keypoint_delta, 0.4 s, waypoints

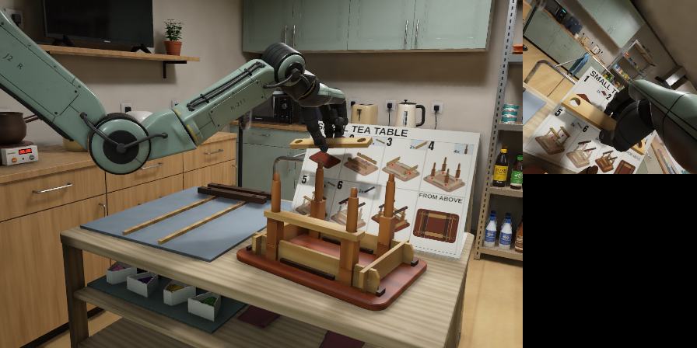R 164 144 1019, 31 92 23, 54 -37 76, 27, tips 20 32 148, 30 78 150, 8 79 149, -14 51 67. Base. Camera 381, 0 22 98, 100 -2 0

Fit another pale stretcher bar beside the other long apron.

R572497423439503468429534446t501512497i499493498m500494498r500500500 B500500500
